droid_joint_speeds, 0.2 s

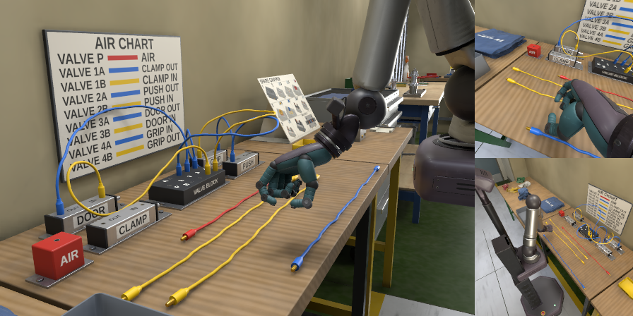R joints -27 27 20 137 26 -32 21, 351 298 92, -1 49 -87, 100 2 0, 14, tips 17 27 106, 17 68 108, 6 44 74, -10 40 66, -21 39 59. Torso joints 719. Base. Camera 87 968 366, 46 -86 -24, -88 -47 -2

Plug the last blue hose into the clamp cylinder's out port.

[-0.03, -0.02, 0.00, 0.03, 0.03, -0.02, 0.00, 0.85, 0.000, 0.000, 0.000, 0.000, 0.000, 0.000, 0.000, 0.000, 0.000, 0.000, 0.000, 0.000, 0.000, 0.000, 0.000, 0.000, -0.073, 0.000, 0.00]
